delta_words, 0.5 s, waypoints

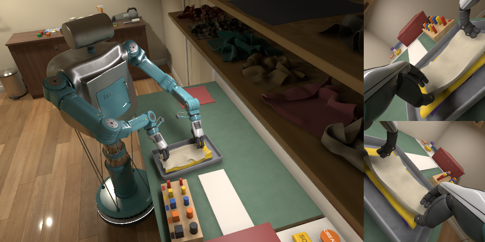R -158 986 1002, 1 100 -1, 53 -1 -85, 31, tips 15 24 124, 21 70 125, 5 70 125. L 29 985 1080, 0 100 0, -34 0 94, 31, tips 15 -24 124, 21 -70 125, 4 -70 126. Base. Camera 1033, -4 60 80, 100 6 0

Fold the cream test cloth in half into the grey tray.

R right 7 up 56 near 17 tipaway 1 close 1t499500500i500500499m500500500 L right 7 up 55 near 19 tipaway 0 open 1t500500500i500500500m500500500 B500500500
